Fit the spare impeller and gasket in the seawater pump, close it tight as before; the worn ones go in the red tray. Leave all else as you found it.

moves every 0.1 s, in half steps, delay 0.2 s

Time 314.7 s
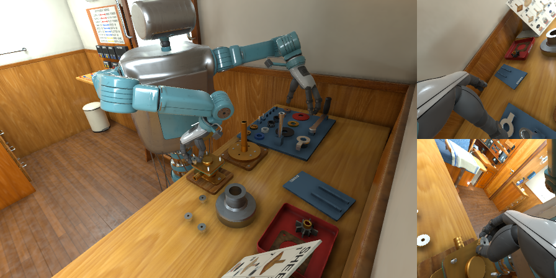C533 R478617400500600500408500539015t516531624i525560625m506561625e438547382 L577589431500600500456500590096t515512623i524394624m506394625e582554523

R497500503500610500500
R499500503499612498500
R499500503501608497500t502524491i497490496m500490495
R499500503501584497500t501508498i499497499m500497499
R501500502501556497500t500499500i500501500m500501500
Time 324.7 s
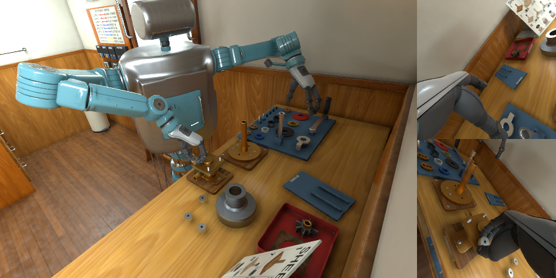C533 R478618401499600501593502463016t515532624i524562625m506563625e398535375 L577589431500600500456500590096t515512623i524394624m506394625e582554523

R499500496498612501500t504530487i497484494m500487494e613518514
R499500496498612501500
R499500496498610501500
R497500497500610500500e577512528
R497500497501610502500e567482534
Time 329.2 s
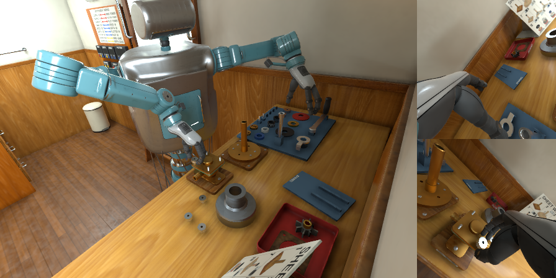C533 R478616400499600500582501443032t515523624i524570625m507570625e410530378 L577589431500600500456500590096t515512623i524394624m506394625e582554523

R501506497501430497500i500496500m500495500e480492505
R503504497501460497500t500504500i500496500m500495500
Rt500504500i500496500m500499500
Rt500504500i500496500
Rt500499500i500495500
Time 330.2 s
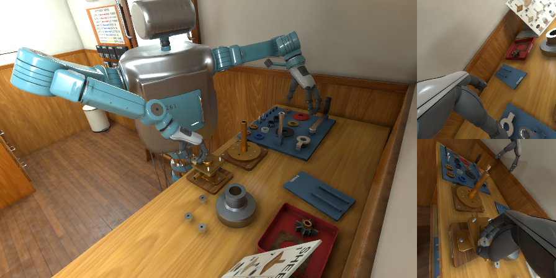C533 R478618400499600500599501487017t515531624i524562625m506563625e398532377 L577589431500600500456500590096t515512623i524394624m506394625e582554523

R501500497498610501500t503525490i498487495m500488495
R501500496498612501500t503528489i498486495m499487495
R499500496498612501500t504530488m499486494e610518513
R499500496498612501500i497486495
R499500496498612501500
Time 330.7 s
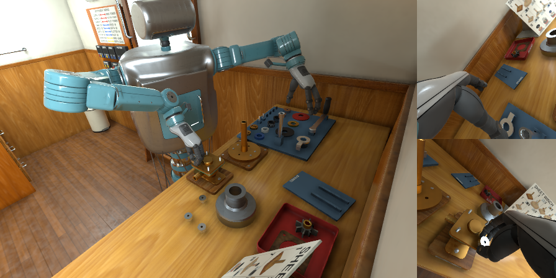C533 R478618400500600501555501416016t515531624i524561625m506562624e412540375 L577589431500600500456500590096t515512623i524394624m506394625e582554523

R497500497498610501500e577516526
R497500497498610501500e565494530
R495500498498610501500e556480534
R495500498500610500500e541488526
R495500498500610500500e528490520
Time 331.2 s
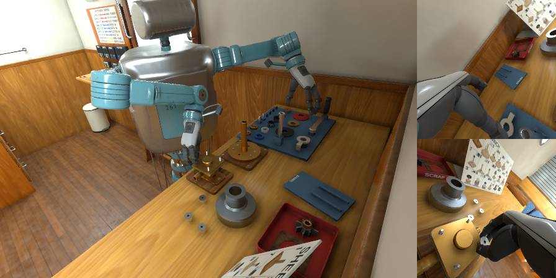C533 R478618400500600500448500414016t516531624i524561625m506562624e438543383 L577589431500600500456500590096t515512623i524394624m506394625e582554523

R496500499500612500500
R496500499500612500500
R496500499500610500500
R496500501500608500500e480516484
R496500501502598499500
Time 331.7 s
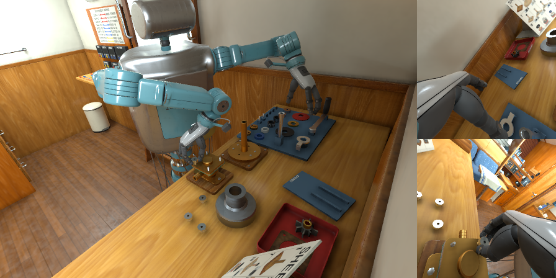C533 R478618400500600500400500499016t515531624i524561625m506562624e441545384 L577589431500600500456500590096t515512623i524394624m506394625e582554523

R496500501502584499500
R497500503502570499500
R498500505500558500500t509531487m499487494
R498500505500536500500
Rt512531487i498489496m499486494
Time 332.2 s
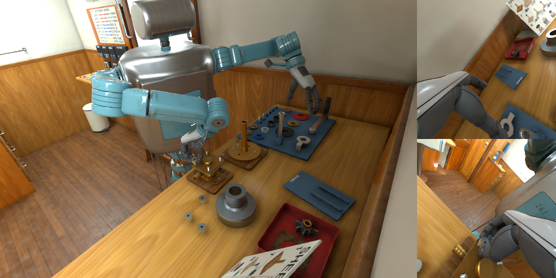C533 R478618400500600500422500562015t509531624i524559624m507563625e435548380 L577589431500600500456500590096t515512623i524394624m506394625e582554523

hold
Rt514531487
R499500504501506497500
R499500504501540497500t515531487
R499500504499568498500
R499500504500554500500t515531486i496488495
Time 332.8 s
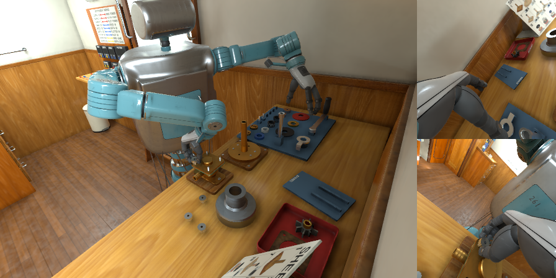C533 R478618400500600500430500571015t509531624i525559624m507563625e432548379 L577589431500600500456500590096t515512623i524394624m506394625e582554523

hold
hold
hold
R499500503499540498500
R499500504499572498500
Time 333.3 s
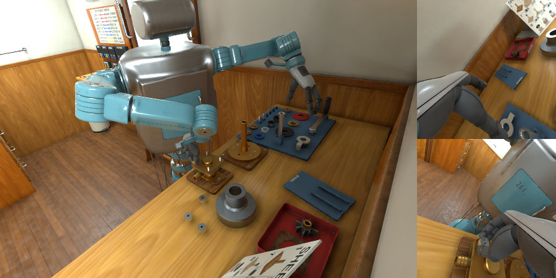C533 R478618400499600500457500590015t514531624i524560625m506562625e426548377 L577589431500600500456500590096t515512623i524394624m506394625e582554523

R499500503499556498500
R501500502501524497500
hold
R506498500499502496500t495526489i498490496m499485494
Rt492511496i499491497
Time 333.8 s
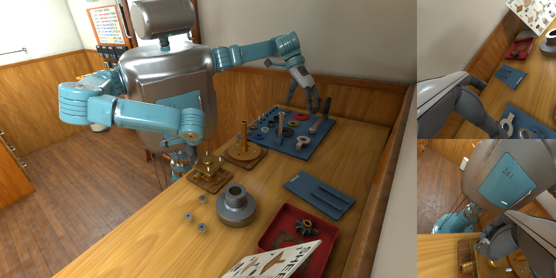C533 R477618401499600501490499600000t527543620i523555623m506561624e417548374 L576589431500600500456500590096t515512623i524394624m506394625e582554523

Rm499488495
R508500493t495510495i499490496
Rt494501500i499495498m500494497
Rt491485505i500506501m501505500
Rt489473507i501514501m501513501
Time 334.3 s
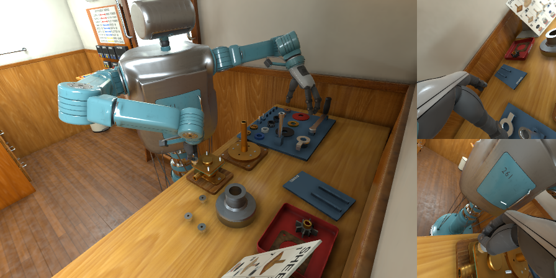C533 R477618402499600501490499600000t528551618i523556624m505557624e417548374 L577589431500600500456500590096t515512623i524394624m506394625e582554523

Rt489471507i501513501m500513501
Rt486467507m500509501
Rt484465505
Rt482464504
Rt480461504
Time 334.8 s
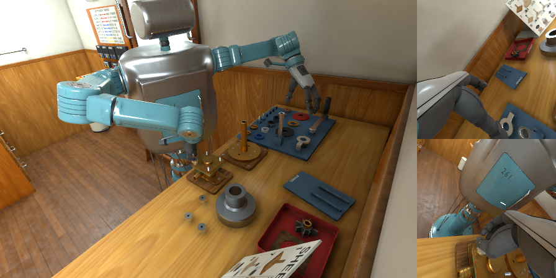C533 R477617402499600501491499600014t527542620i524570625m506571625e417548374 L576588431500600500456500590096t515512623i524394624m506394625e582554523

Rt478459503
Rt476458502
Rt474459500
Rt474466497
Rt503509501
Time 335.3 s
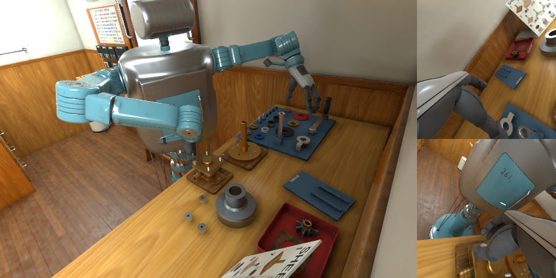C533 R478617401500600500492500600051t507505624i524571625m506571625e417547374 L577589431500600500456500590096t515512623i524394624m506394625e582554523

Rt513522503
Rt514523502
Rt508513500
R499502498
hold
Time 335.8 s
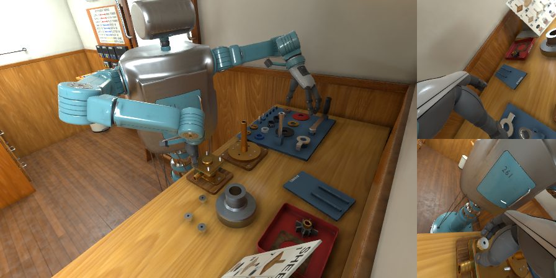C533 R478618400500600500491500600036t514520624i524571625m506571625e417548374 L577589431500600500456500590096t515512623i524394624m506394625e582554523

R499502498
hold
hold
hold
R500490500
R500482500
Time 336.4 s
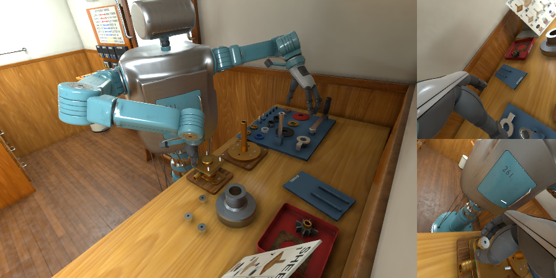C533 R478618400500600500491500600034t515522624i524571625m506571625e417548374 L577589431500600500456500590096t515512623i524394624m506394625e582554523

R500472500
R499468496500496500500
R497478480500474500500
R497492461500452500500
R496498451500442500500
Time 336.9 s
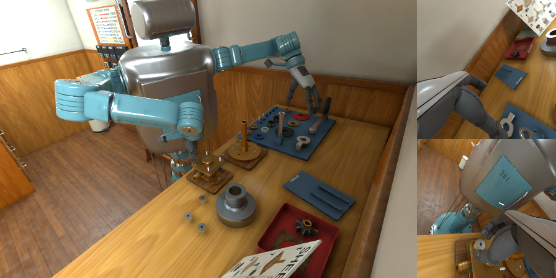C533 R478612399501600500487500599034t515522624i524571625m506571625e418545375 L577589431500600500456500590096t515512623i524394624m506394625e582554523

R496500446500438500500
R494508434498424501500
R492518422498408501500
R492528416498400501500
R492536416498398501500
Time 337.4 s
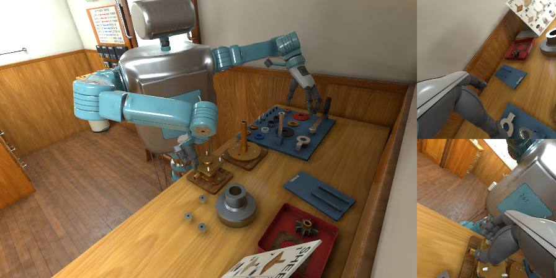C533 R476613384501600500433501574034t515522624i524571625m506571625e430549378 L577589431500600500456500590096t515512623i524394624m506394625e582554523

R490540415498398501500
R490540417498402501500e505498502
R494538426497412499500
R494534441497428499500
R495522461497454499500
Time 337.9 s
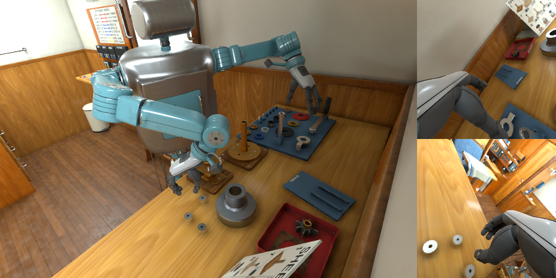C533 R474622362500600501400500493034t515522624i524571625m506571625e434551380 L577589431500600500456500590096t515512623i524394624m506394625e582554523

R498510482498478501500
R500504494
hold
R500500500499500498500
R500500500
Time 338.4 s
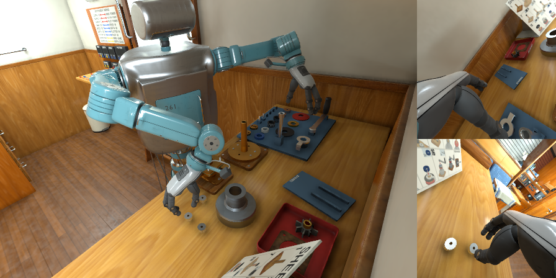C533 R473626355499600501407500464034t515522624i524571625m506571625e433551379 L577589431500600500456500590096t515512623i524394624m506394625e582554523

hold
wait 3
R501498502
hold
R501500502
hold
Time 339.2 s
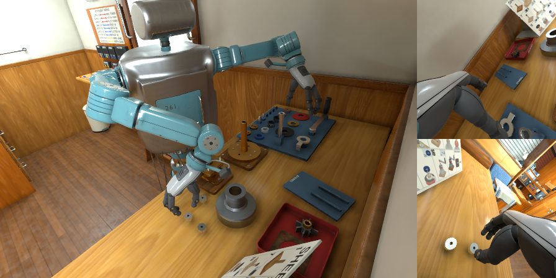C533 R473626355500600500407500464034t515522624i524571625m506571625e432550379 L577589431500600500456500590096t515512623i524394624m506394625e582554523

hold
R500510500
R500522500
R500536500
R502544499
R502540499
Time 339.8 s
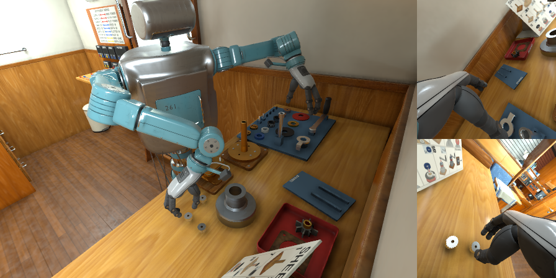C533 R473630356500600500407500464034t515522624i524571625m506571625e433553379 L577589431500600500456500590096t515512623i524394624m506394625e582554523

R500530500t500502500i500497500m500497500
Rt500504500i500495500m500495500
R500504500t500504500i500495500m500495500
Rt500504500i500495500m500495500
Rt500504500i500495500m500495500
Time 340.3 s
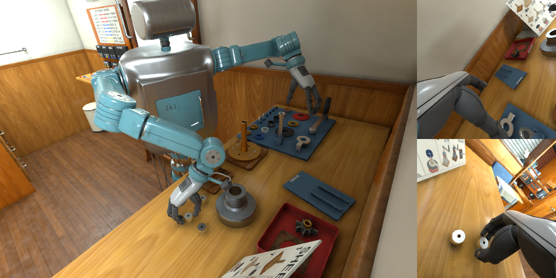C533 R473637356500600500407500464028t515525624i524567625m506568625e434557379 L577589431500600500456500590096t515512623i524394624m506394625e582554523

Rt500504500i500495500m500495500
Rt500505500i500494500m500495500
Rt500504499i499498499m500499499
Rt501510497i499497498m500497498
Rt502516495i498495497m500494497
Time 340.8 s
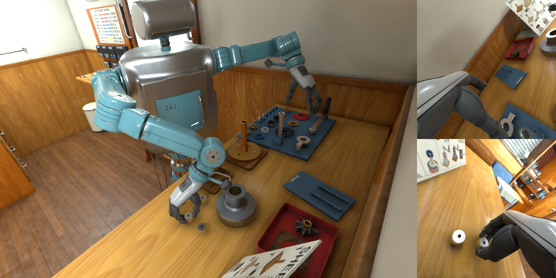C533 R473637355500600500407500464019t515527625i525561626m506562626e434557379 L577589431500600500456500590096t515512623i524394624m506394625e582554523

Ri499493498
Rt501515496i499492498m500492497
hold
hold
R500490500
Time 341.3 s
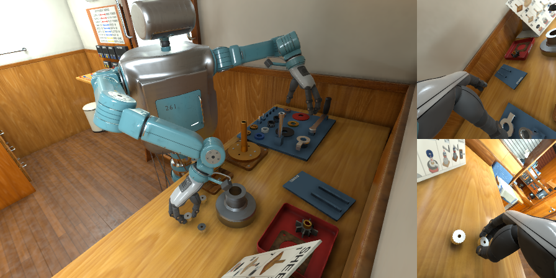C533 R473637355500600500407500464017t515530624i525561625m507563625e434557379 L577589431500600500456500590096t515512623i524394624m506394625e582554523

R500478500
R500458500
R501444504500496500500
R515446525500472500500
R530456549501444502500
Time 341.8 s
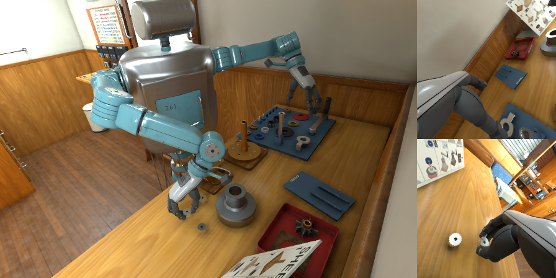C533 R474629356501600500407501463017t515530624i525561625m507563625e433552379 L577589431500600500456500590096t515512623i524394624m506394625e582554523

R536462562501432502500
R537460565500428500500
R541450570502420499500
R548440579502410499500
R551450586500402500500e498444518
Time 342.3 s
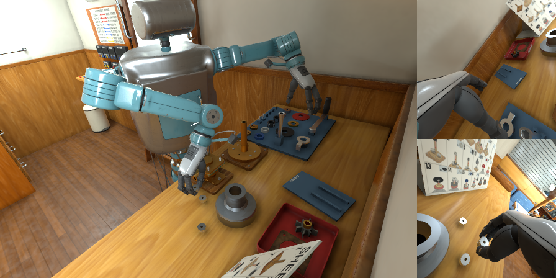C533 R483617371500600500446500416017t515530624i525561625m507563625e432540381 L577589431500600500456500590096t515512623i524394624m506394625e582554523

R552468590500398500500
R555486591502398499500
R553500587502402499500t503515496m499492497
R541508570502420499500
R530512549502444499500
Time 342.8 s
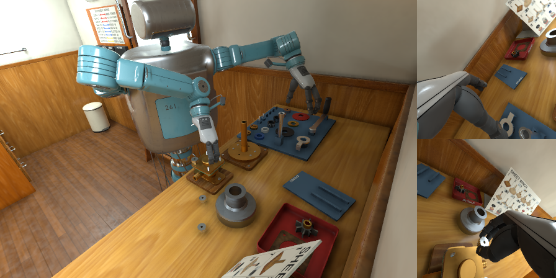C533 R497609395499600500535500406017t515530624i525561625m507563625e432531384 L577589431500600500456500590096t515512623i524394624m506394625e582554523

R517512524502470499500
R505508509502488499500
hold
R499502498500500500500
hold
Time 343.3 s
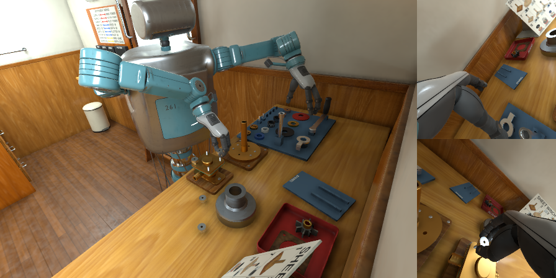C533 R501612402499600500559501420017t516530624i525561625m506562625e432532383 L577589431500600500456500590096t515512623i524394624m506394625e582554523

R502500499
hold
hold
R498502501500488500500
R499504503500472500500
R498506501500452500500t500514495
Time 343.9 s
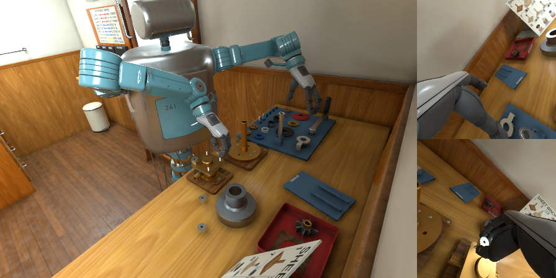C533 R501612402499600500562500421017t516530624i525561625m506562625e432532383 L577589431500600500456500590096t515512623i524394624m506394625e582554523

R498510501500434500500e451500481
R498514501500422500500
R500514500502416499500
R500514500502418499500
R498514501502424499500
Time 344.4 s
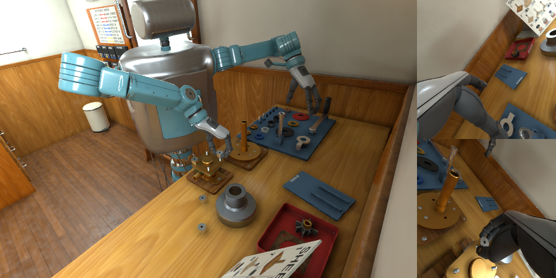C533 R501615402499600500596501471017t515530624i525561625m506562625e420533379 L577589431500600500456500590096t515512623i524394624m506394625e582554523

R498508501500442500500
R500502500499464498500
R500500500500482500500
hold
hold
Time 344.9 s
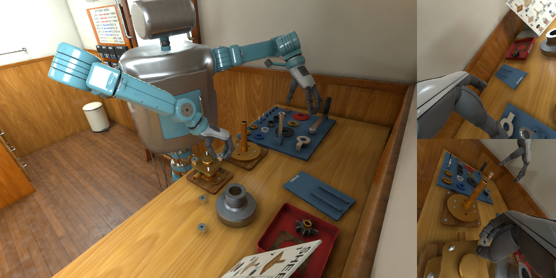C533 R501617402500600500599500516017t516530624i525561625m506563625e420528381 L577589431500600500456500590096t515512623i524394624m506394625e582554523

hold
R499500503500520500500t501522493i497488496m500489495e492520490
R501502502500544500500t502530488i497484494m500485493
R502502499500568500500
R501500497500586500500
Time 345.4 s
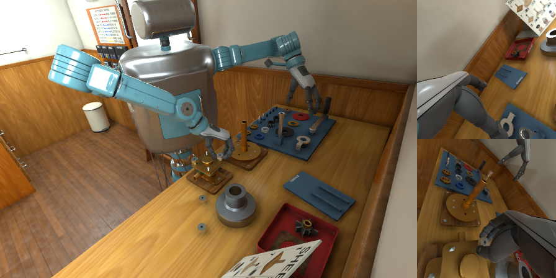C533 R501617402499600500600501501016t515531624i524560625m506562625e419531379 L577589431500600500456500590096t515512623i524394624m506394625e582554523

R501500497500600500500i496486495m499484493
R501500497498608501500t505529488
R501500497498610501500e587510531
R499500498498610501500
R499500498497612499500e579532534
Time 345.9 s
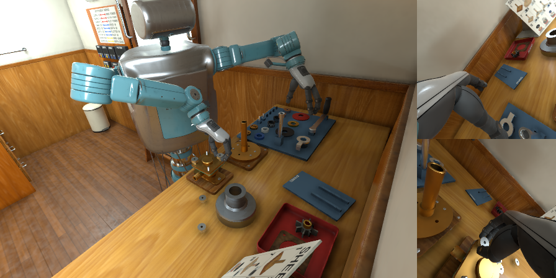C533 R501617402499600501563501422016t514530624i524560625m507562625e432538381 L577589431500600500456500590096t515512623i524394624m506394625e582554523

R499500498499612498500e568578525
R497500499500610500500e557600523
R497500499501610502500
R498500501499610503500e549536538
R498500501498610501500e543502538
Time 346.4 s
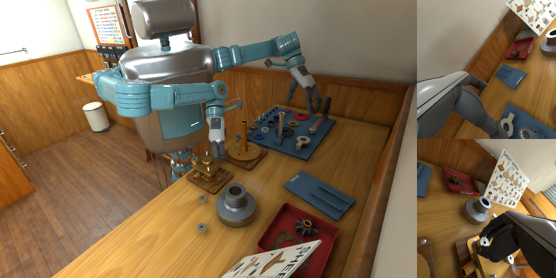C533 R501617402500600501476501403016t514530624i524560625m507562625e446552387 L577589431500600500456500590096t515512623i524394624m506394625e582554523

R496500501500610500500e535490534
R498500501500610500500e527492529
R498500501500610500500e517502519
R499500503499610498500
R499500503500610500500
